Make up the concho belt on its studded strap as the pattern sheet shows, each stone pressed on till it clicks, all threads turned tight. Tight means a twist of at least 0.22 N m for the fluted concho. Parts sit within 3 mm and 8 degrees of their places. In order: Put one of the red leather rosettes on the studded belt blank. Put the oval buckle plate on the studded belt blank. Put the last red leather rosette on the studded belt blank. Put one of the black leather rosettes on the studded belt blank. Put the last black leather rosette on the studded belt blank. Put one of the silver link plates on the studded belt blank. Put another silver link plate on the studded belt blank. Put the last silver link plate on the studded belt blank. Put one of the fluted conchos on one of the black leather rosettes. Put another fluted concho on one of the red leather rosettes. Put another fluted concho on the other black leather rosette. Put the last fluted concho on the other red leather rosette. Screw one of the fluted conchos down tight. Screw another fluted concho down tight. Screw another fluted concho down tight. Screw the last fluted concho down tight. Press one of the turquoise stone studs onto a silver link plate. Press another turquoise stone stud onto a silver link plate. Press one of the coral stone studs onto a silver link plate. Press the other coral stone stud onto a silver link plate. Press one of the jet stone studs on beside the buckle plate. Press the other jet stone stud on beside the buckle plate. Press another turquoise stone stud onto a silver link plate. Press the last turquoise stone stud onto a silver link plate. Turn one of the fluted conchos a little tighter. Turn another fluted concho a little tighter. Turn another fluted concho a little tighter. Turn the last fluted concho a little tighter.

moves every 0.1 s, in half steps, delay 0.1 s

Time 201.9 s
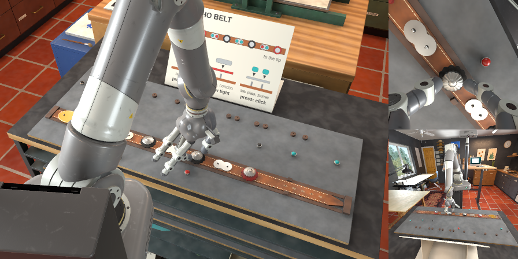C547 R505732444500600500417500444033t500471676i530624657m500527678r470625657e487575403

R500500500500486500500
hold
R498500499
Rt500502500m500498500
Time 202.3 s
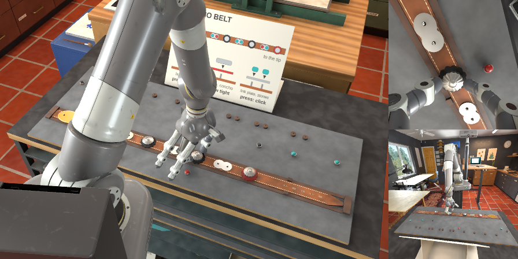C547 R505732444500600500424500435033t500471676i530624657m500527678r470625657e488575403

R500500500t500505500m500496500
Rm500496500
Rt500499500m500496500
Rt500498500m500496500
